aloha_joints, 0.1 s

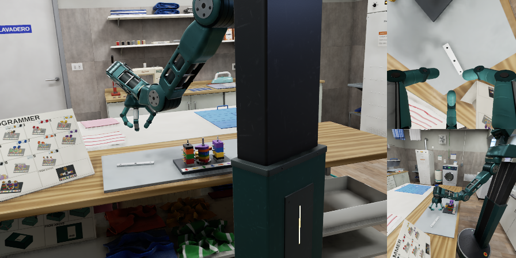R joints -7 37 77 -44 -112 -95, 577 -15 164, 7 0 -100, 9 100 1, 49, tips 0 -35 141, 28 16 137, -27 16 136. Torso joints 775. Base. Camera -602 658 473, 75 -61 -23, -64 -77 -5
[-0.114, 0.654, 1.337, -0.759, -1.960, -1.655, 0.33, 0.000, -0.035, 0.141, 0.028, 0.016, 0.137, -0.027, 0.016, 0.136, 0.775, 0.000, 0.000, 0.000]

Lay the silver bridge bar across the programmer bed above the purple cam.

[-0.126, 0.750, 1.153, -0.744, -1.949, -1.597, 0.23, 0.000, -0.031, 0.142, 0.022, 0.012, 0.134, -0.022, 0.013, 0.134, 0.775, 0.000, 0.000, 0.000]
